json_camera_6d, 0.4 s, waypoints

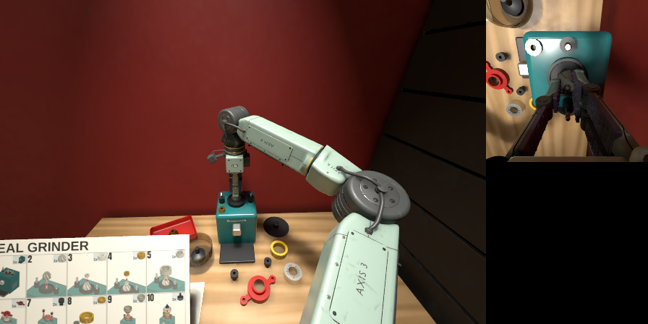R -26 97 611, 0 88 47, -3 -47 88, 15. Base. Camera 578, 0 -88 -47
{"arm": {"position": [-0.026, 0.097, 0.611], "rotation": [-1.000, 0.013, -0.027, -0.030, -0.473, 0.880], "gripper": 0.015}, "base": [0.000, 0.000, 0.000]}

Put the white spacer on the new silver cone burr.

{"arm": {"position": [-0.025, 0.097, 0.611], "rotation": [-1.000, 0.013, -0.027, -0.030, -0.474, 0.880], "gripper": 0.029}, "base": [0.000, 0.000, 0.000]}
